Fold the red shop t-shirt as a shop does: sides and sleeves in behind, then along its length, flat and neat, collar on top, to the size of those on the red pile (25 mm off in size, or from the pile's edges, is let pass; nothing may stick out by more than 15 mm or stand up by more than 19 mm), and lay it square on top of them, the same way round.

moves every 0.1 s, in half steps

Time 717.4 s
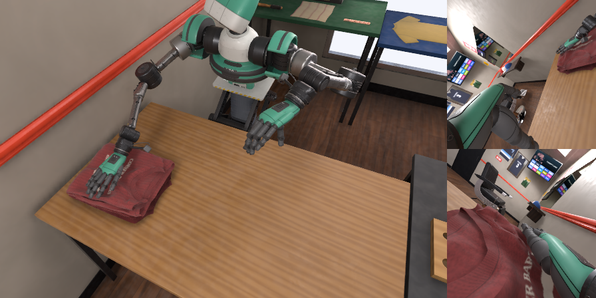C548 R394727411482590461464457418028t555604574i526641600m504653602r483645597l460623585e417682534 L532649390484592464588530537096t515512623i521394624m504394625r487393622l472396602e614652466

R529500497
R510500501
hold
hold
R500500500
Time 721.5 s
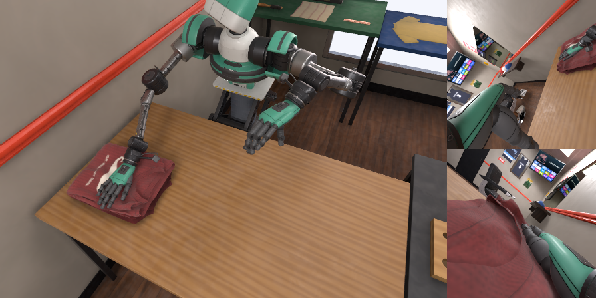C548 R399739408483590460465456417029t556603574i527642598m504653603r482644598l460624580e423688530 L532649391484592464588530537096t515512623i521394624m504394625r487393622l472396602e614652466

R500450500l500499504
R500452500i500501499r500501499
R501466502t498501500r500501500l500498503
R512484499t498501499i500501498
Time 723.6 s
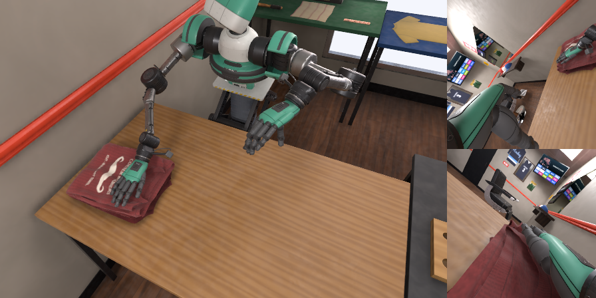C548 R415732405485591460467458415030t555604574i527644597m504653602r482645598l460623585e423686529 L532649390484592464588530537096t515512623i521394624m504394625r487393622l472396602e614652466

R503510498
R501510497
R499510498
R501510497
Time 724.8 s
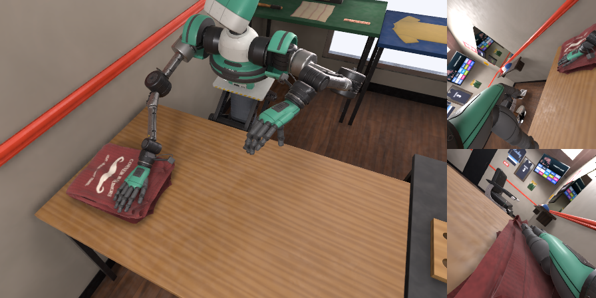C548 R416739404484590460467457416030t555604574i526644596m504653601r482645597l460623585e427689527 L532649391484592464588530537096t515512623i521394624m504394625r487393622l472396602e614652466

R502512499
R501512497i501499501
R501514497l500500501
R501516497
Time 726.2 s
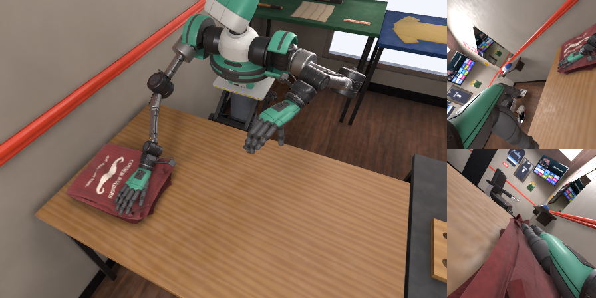C548 R416742403484590459467456416029t556604574i527643596m504654602r482645597l460623585e430691525 L532649391484592464588530537096t515512623i521394624m504394625r487393622l472396602e614652466

Rr501498502
R500502500t500499501
R500486500
R500472500
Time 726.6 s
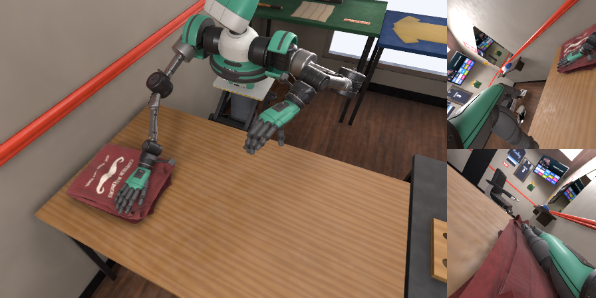C548 R416740403484590459467457416030t555603575i527643598m504653602r483644598l460622586e429690526 L532649391484592464588530537096t515512623i521394624m504394625r487393622l472396602e614652465

R500460500r500499502e479474502
R502450499l500500501
R500444500t500501500i500500499r500501499l500501499
R501444502i499501498l500501499
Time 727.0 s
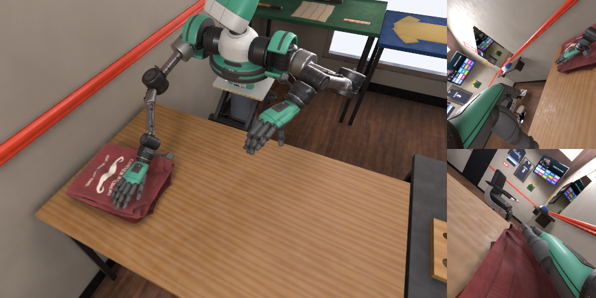C548 R416730403484590460468457416029t556603575i527642599m504653602r483644599l460622586e425685526 L532649390484592464588530537096t515512623i521394624m504394625r487393622l472396602e614652465

R501442504i499502498
R507442510500502500500t500500499
R510440515500504500500
R513438520500504500500
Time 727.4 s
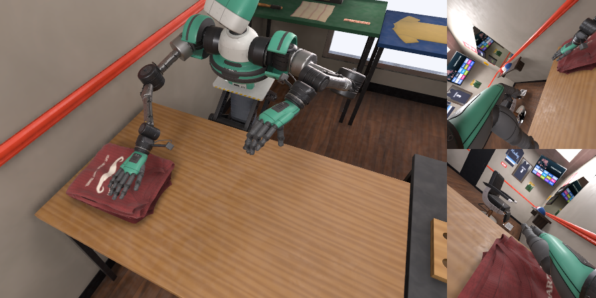C548 R418717405484590460466457416030t556604574i527644597m504653602r483645598l460623585e421682529 L532649390484592464588530537096t515512623i521394624m504394625r487393622l472396602e614652465

R515440523500504500500e477478515
R522442529500506500500
R525442534502508499500
R528444539502508499500
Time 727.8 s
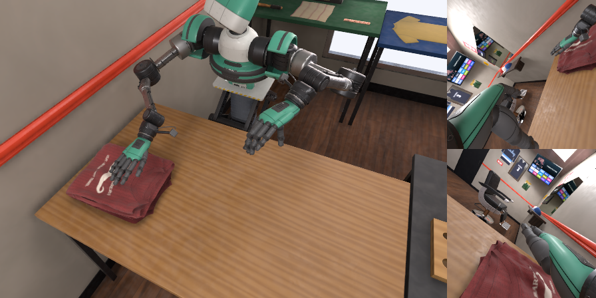C548 R422705412482591461462457418030t556603574i527644597m504653602r483645598l460623585e416678532 L532649390484592464588530537096t515512623i521394624m504394625r487393622l472396602e614652466

R530444542500510500500
R533448546500510500500
R534452547502510499500e486484512
R534456547502510499500e488482510
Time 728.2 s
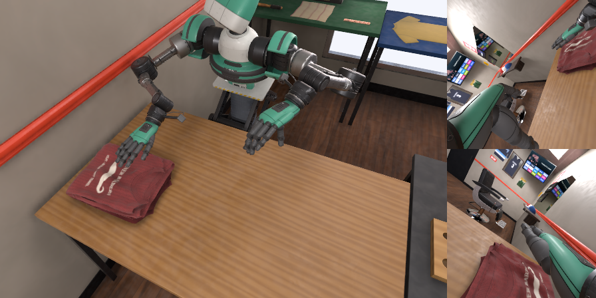C548 R429695422480590463456457421030t556603574i527644597m504653602r483645598l460623585e413676536 L532649390484592464588530537096t515512623i521394624m504394625r487393622l472396602e614652465

R535460549502510499500
R534464547500510500500
R533468546501510502500
R529472541503510501500
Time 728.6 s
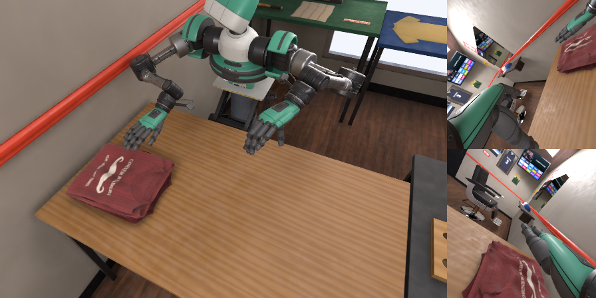C548 R436688432476590464451457424030t556603574i527644597m504653602r483645598l460623585e412674537 L532649390484592464588530537096t515512623i521394624m504394625r487393622l472396602e614652466

R528476534502508499500
R518486524
R509494511500502500500
hold
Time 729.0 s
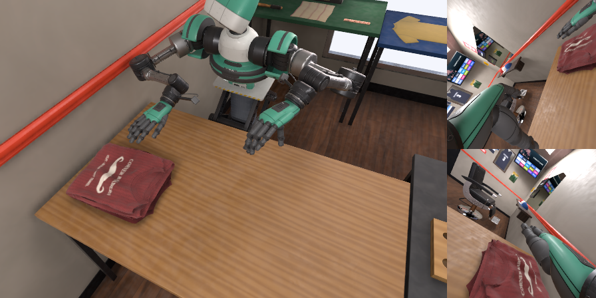C548 R439685436476590465448457426030t556603574i527644597m504653602r483645598l460623585e412673537 L532649391484592464588530537096t515512623i521394624m504394625r487393622l472396602e614652466

hold
hold
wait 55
Ri500498502
Rt502499501i499484511m500491507r500497503
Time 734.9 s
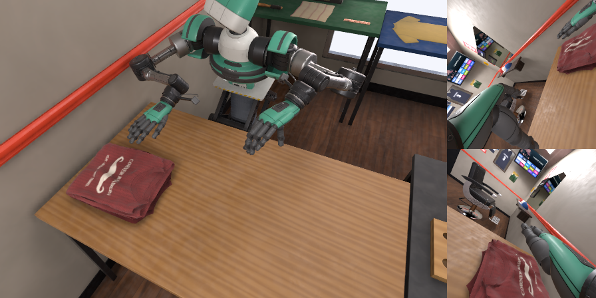C548 R439686436476591465448458426029t556603574i526642599m504653603r483644598l460623585e412673537 L532649390484592464588530537096t515512623i521394624m504394625r487393622l472396602e614652466

Rt505496503i498460516m500468517r501481513l501492507
Rt507494504i497450508m500446513r503457516l504473513
Ri498461497m500446500r503448506l506459508
Rt504496502i499477492m500467494r502460496l506463499
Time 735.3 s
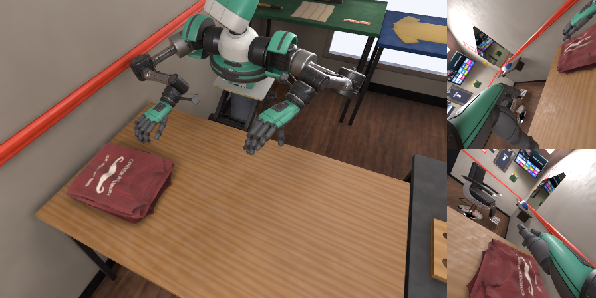C548 R439686436476591465448458426000t563598578i523587608m504592615r486593612l466587597e412673537 L532649390484592464588530537096t515512623i521394624m504394625r487393622l472396602e614652466

Rr501479494l504475493
Rt501498502m500496497r501492497l502488495
Rr500496497
hold
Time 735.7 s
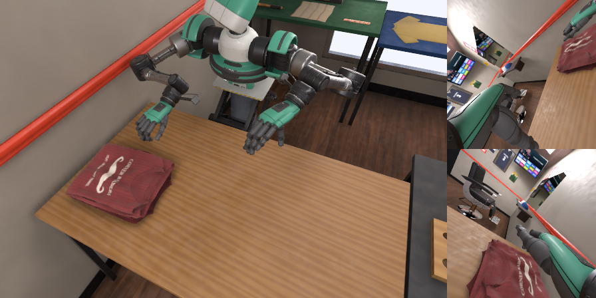C548 R439686436476591465448458426000t564596580i523580605m504584611r486579606l469569591e412673537 L532649390484592464588530537096t515512623i521394624m504394625r487393622l472396602e614652466

Rr500499499
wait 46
B500500505
B500501517
B500501533
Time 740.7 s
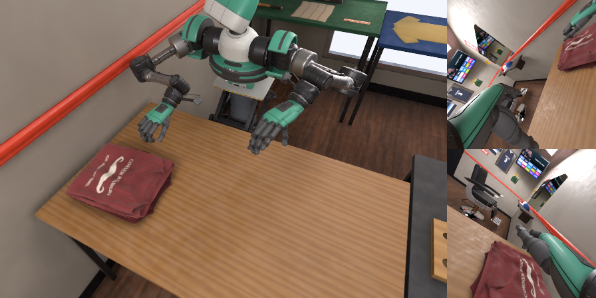C548 R443686433477591465451458424000t564595580i523580605m504584611r487579606l469569591e412673534 L537649391485592464587530540096t515512623i521394624m504394625r487393622l472396602e616652467

B500501548
R503498501 B500500560
B499501568
B499501573
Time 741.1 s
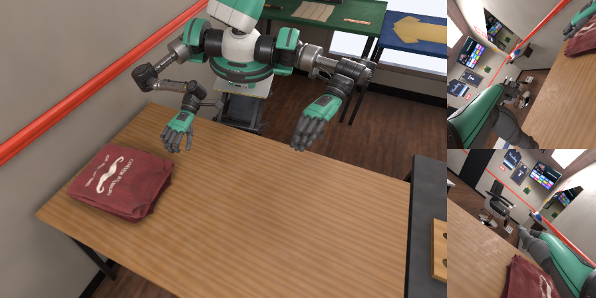C548 R467686420484591461465458416000t564595580i523580605m504584611r487579606l469569591e419673516 L568649395492592462578530555096t515512623i521394624m504394625r487393622l472396602e630652483

B500501573
B500500570
B500501564
B500501554
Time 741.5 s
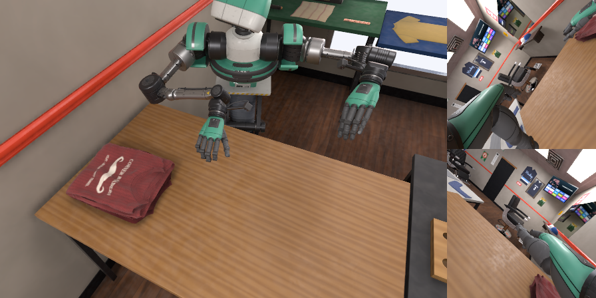C548 R497686411491591459482458411000t564595580i523580605m504584611r487579606l469569591e431673495 L601649407499592461566530569096t515512623i521394624m504394625r487393622l472396602e645652506

B500501540
B500500524
hold
hold
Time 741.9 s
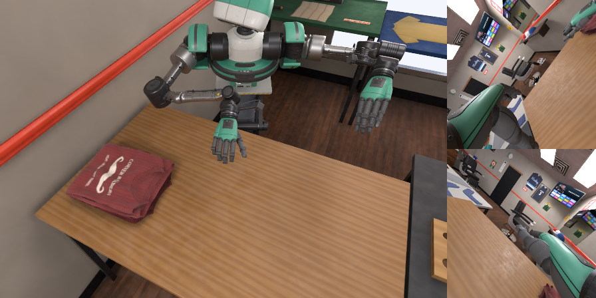C548 R506685410494591458488458410000t564595580i523580605m504584611r487579606l469569591e437673487 L610649411501592461561530573096t515512623i521394624m504394625r487393622l472396602e649652515

hold
hold
hold
hold
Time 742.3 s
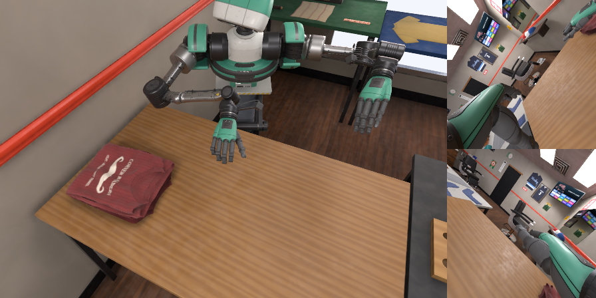C548 R506685410494591458488458410000t564595580i523580605m504584611r487579606l469569591e436673487 L610649411502592461561530573096t515512623i521394624m504394625r487393622l472396602e649652515

R482502491
R464504478502500499500
R451506473
R448506472503500498500
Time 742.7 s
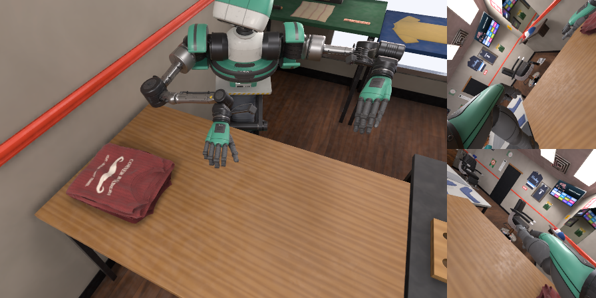C548 R498687405494591459487459410000t564595580i523580605m504584611r487579606l469569591e433673489 L610649411502592461561530573096t515512623i521394624m504394625r487393622l472396602e649652515

R442506471
R439506469501500497500
R433510468502500496500e471494522
R429512465502502496500e471494522
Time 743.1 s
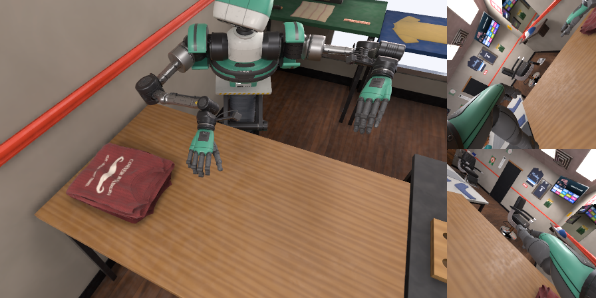C548 R486688398497592461486461409000t564595580i523580605m504584611r487579606l469569591e427673493 L610649411502592461561530573096t515512623i521394624m504394625r487393622l472396602e649652515

R426510468502502496500e474494519
R422514470
R419512472501500497500
R417516473502500496500
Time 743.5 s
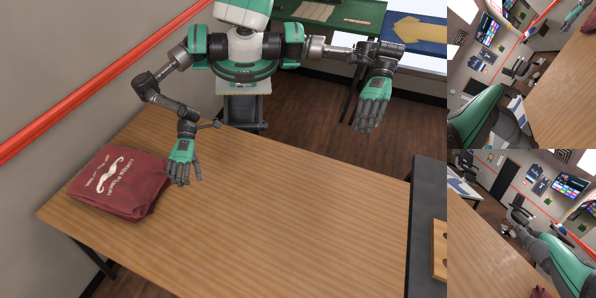C548 R469691392498593462485462409000t564595580i523580605m504584611r487579606l469569591e422673498 L610649411502592461561530573096t515512623i521394624m504394625r487393622l472396602e649652515

R414516475501502494500
R414516478501502494500
R413518481
R412518486501502497500e480492520
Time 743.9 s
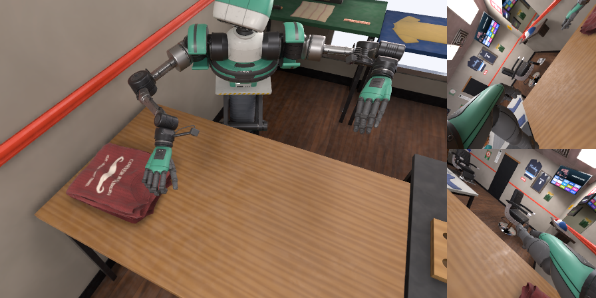C548 R452695387501593463483464408000t564595580i523580605m504584611r487579606l469569591e418673502 L610649411502592461561530573096t515512623i521394624m504394625r487393622l472396602e649652515

R412518491499502496500
R410518495499502496500
R411522499499502496500
R411522504499504496500
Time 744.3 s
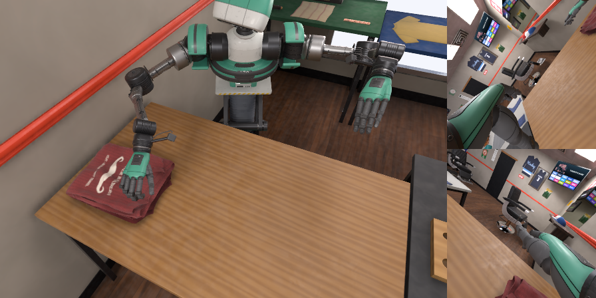C548 R433699386504593463480465408000t564595580i523580605m504584611r487579606l469569591e414672507 L610649411502592461561530573096t515512623i521394624m504394625r487393622l472396602e649652515

R411520506499504496500
R408520510499504496500
R410522512498506494500
R409524515498508494500
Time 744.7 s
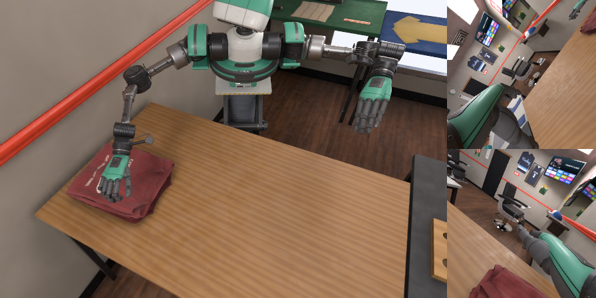C548 R414703388506592462476465410000t564595580i523580605m504584611r487579606l469569591e411672512 L610649411502592461561530573096t515512623i521394624m504394625r487393622l472396602e649652515

R412526515498506494500e489494517
R415526516499506496500
R420524517498504497500
R426530518499504498500
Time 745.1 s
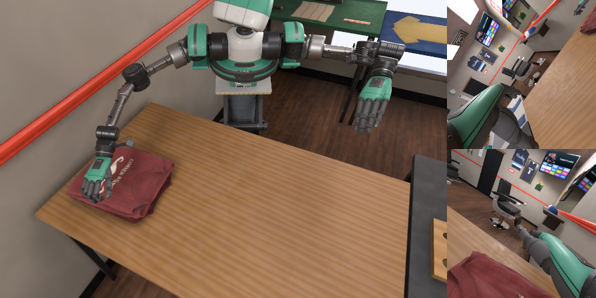C548 R397709391508592461471465411000t564595580i523580605m504584611r487579606l469569591e409672515 L610649411502592461561530573096t515512623i521394624m504394625r487393622l472396602e649652515

R429530516
R436530516
R441532515502500499500
R445536515
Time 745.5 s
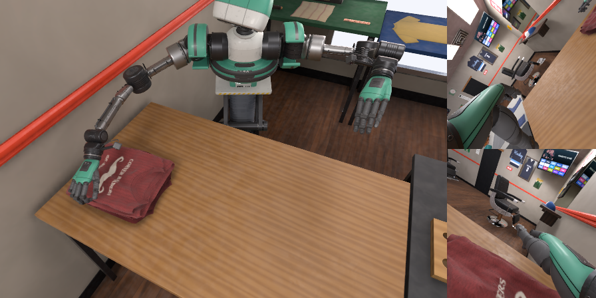C548 R383716394509592462470466411000t564595580i523580605m504584611r487579606l469569591e410674515 L610649411502592461561530573096t515512623i521394624m504394625r487393622l472396602e649652515

R452538515
R458538513
R462532511
R468530509
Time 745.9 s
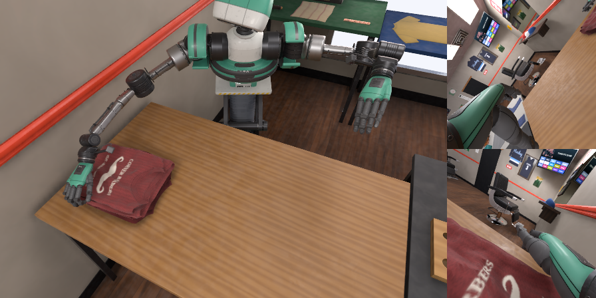C548 R374723396509592461471465411000t564595580i523580605m504584611r487579606l469569591e412678512 L610649411502592461561530573096t515512623i521394624m504394625r487393622l472396602e649652515

R480518506
hold
hold
hold
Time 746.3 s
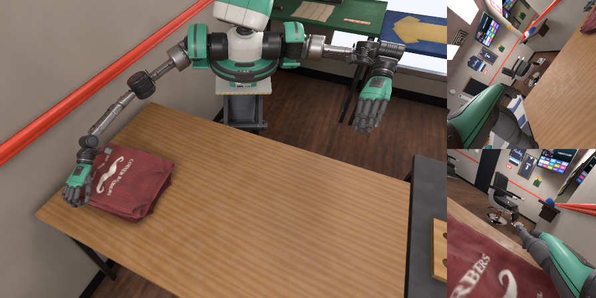C548 R373725397508592461471465411000t564595580i523580605m504584611r487579606l469569591e414679510 L610649411502592461561530573096t515512623i521394624m504394625r487393622l472396602e649652515

hold
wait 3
R500502500498500501500
R501506497497500499500
R499510496496500501500
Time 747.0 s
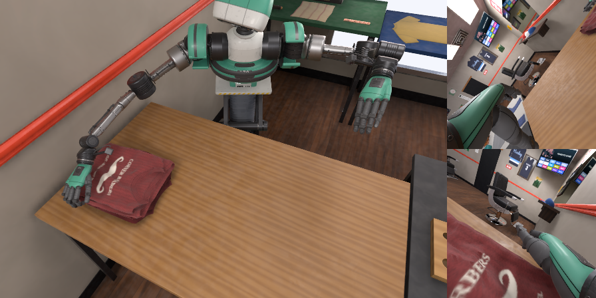C548 R373725396508591460471464411000t564595580i523580605m504584611r487579606l469569591e414679510 L610649411502592461561530573096t515512623i521394624m504394625r487393622l472396602e649652515

R499512496496500501500
R501514497
R500516500498500501500
R501514502
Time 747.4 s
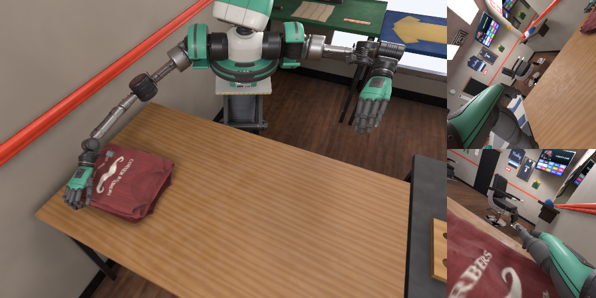C548 R373728396508591458471462412000t564595580i523580605m504584611r487579606l469569591e416681509 L610649411502592461561530573096t515512623i521394624m504394625r487393622l472396602e649652515

R501514502497500499500
R503514501
R503516501498498501500
R503514501
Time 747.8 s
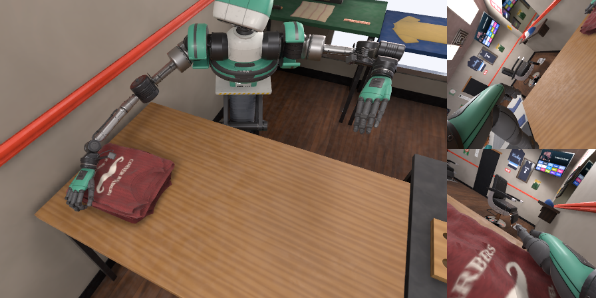C548 R373731396508590457471461413000t564595580i523580605m504584611r487579606l469569591e417683508 L610649411502592461561530573096t515512623i521394624m504394625r487393622l472396602e649652515

R501514502
R500510500
R502508499500498500500
R503504501
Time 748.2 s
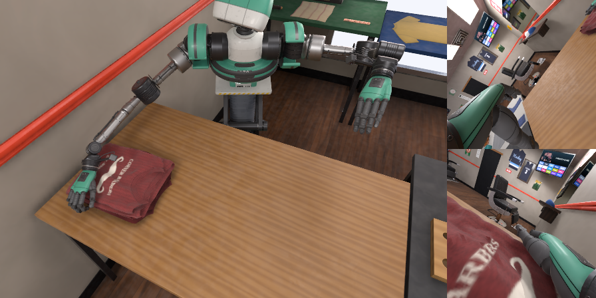C548 R373734396508590457472461412000t564595580i523580605m504584611r487579606l469569591e418683507 L610649411502592461561530573096t515512623i521394624m504394625r487393622l472396602e649652515

R501502502
hold
hold
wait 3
R499498503
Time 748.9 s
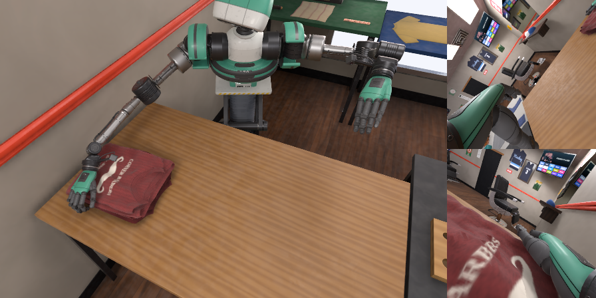C548 R373734396508590457472461412000t564595580i523580605m504584611r487579606l469569591e418684507 L610649411502592461561530573096t515512623i521394624m504394625r487393622l472396602e649652515

R501496504
R502498506500498500500
R500498507
R502498506
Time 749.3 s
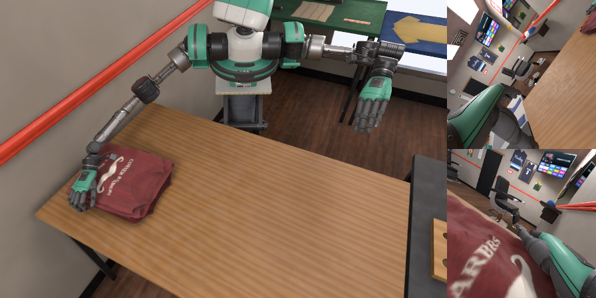C548 R374734397508590457473461412000t564595580i523580605m504584611r487579606l469569591e417684509 L610649411502592461561530573096t515512623i521394624m504394625r487393622l472396602e649652515

R502498506502498499500
R503496508
R501496509500498500500
R501498509500498500500
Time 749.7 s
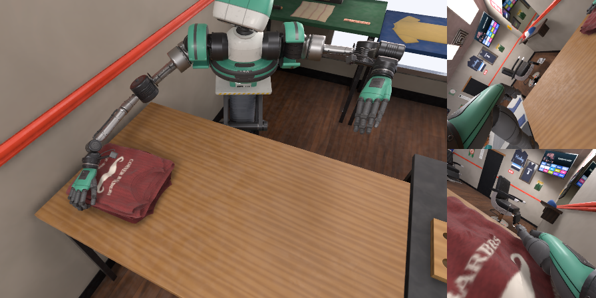C548 R374733398509590458474461412000t564595580i523580605m504584611r487579606l469569591e415684511 L610649411502592461561530573096t515512623i521394624m504394625r487393622l472396602e649652515

R502498506
R502496506500498500500
R502498506
R503498508502498499500
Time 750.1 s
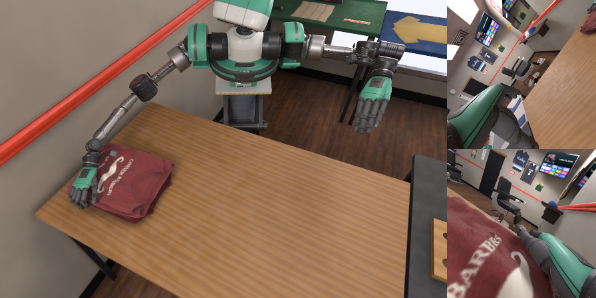C548 R374733400510590458475461411000t564595580i523580605m504584611r487579606l469569591e414684513 L610649411502592461561530573096t515512623i521394624m504394625r487393622l472396602e649652515

R502496506
R502496506500498500500
R501498504
R501498504
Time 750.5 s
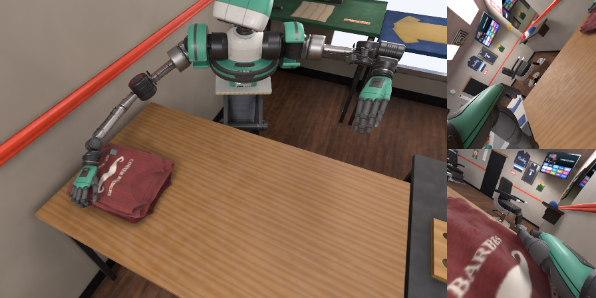C548 R375732401510590459476462411000t564595580i523580605m504584611r487579606l469569591e413684515 L610649411502592461561530573096t515512623i521394624m504394625r487393622l472396602e649652515

hold
hold
hold
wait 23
R498500494
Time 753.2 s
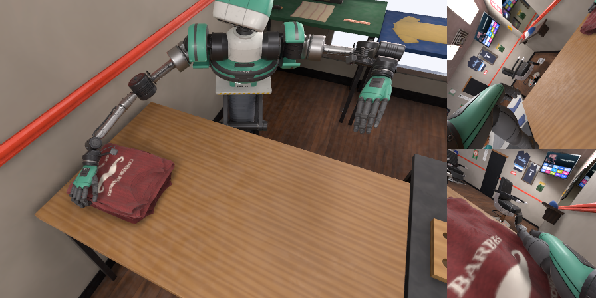C548 R375732401510590459476462411000t564595580i523580605m504584611r487579606l469569591e413684515 L610649411502592461561530573096t515512623i521394624m504394625r487393622l472396602e649652515

R497502485500502500500
R498502479500504500500
R498500479
R501500483500502500500
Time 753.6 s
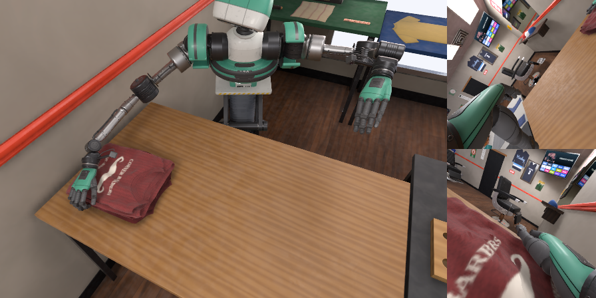C548 R374733397510590458475462411000t564595580i523580605m504584611r487579606l469569591e416684509 L610649411502592461561530573096t515512623i521394624m504394625r487393622l472396602e649652515

R504500485
R508502490
R511500491
R516500492
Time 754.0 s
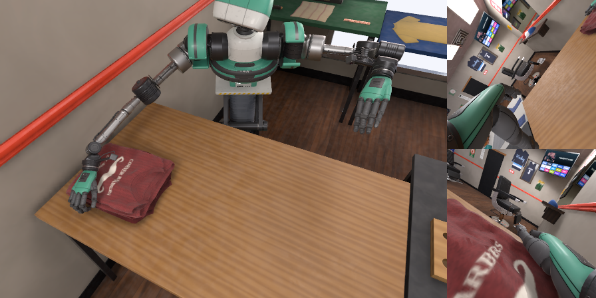C548 R376733395510590458474462411000t564595580i523580605m504584611r487579606l469569591e419683506 L610649411502592461561530573096t515512623i521394624m504394625r487393622l472396602e649652515

R518500491
R519500490
R524500489
R527500490
